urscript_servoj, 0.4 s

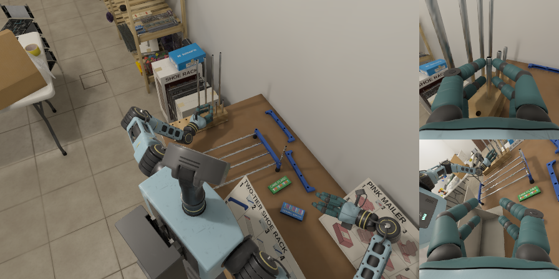R joints 35 59 -24 93 -49 88 -119, 452 -210 302, -10 92 -38, 74 -18 -64, 34, tips 19 -25 131, 19 25 131, -19 25 131, -19 -25 132. L joints 47 76 -97 91 120 59 62, 542 504 125, 96 26 0, 26 -96 0, 9, tips 19 12 131, 19 -13 131, -19 -13 131, -19 13 131. Torso joints 718. Base. Camera -133 -288 1273, 38 45 -81, 75 -66 -1
servoj([0.6127, 1.0250, -0.4119, 1.6157, -0.8544, 1.5347, -2.0688]) # right
rq_move(178) # right
set_thumb([0.019, -0.025, 0.131]) # right
set_index([0.019, 0.025, 0.131]) # right
set_middle([-0.019, 0.025, 0.131]) # right
set_ring([-0.019, -0.025, 0.132]) # right
servoj([0.8174, 1.3235, -1.7011, 1.5800, 2.1016, 1.0259, 1.0780]) # left
rq_move(235) # left
set_thumb([0.019, 0.012, 0.131]) # left
set_index([0.019, -0.013, 0.131]) # left
set_middle([-0.019, -0.013, 0.131]) # left
set_ring([-0.019, 0.013, 0.131]) # left
set_torso([0.718])
set_base([0.000, 0.000, 0.0000])

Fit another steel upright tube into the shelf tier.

rq_move(177) # right
set_thumb([0.019, -0.026, 0.131]) # right
set_index([0.019, 0.026, 0.131]) # right
rq_move(255) # left
set_thumb([0.019, 0.004, 0.128]) # left
set_index([0.019, -0.001, 0.127]) # left
set_middle([-0.019, -0.001, 0.127]) # left
set_ring([-0.019, 0.002, 0.127]) # left
set_base([0.000, 0.000, -0.0002])
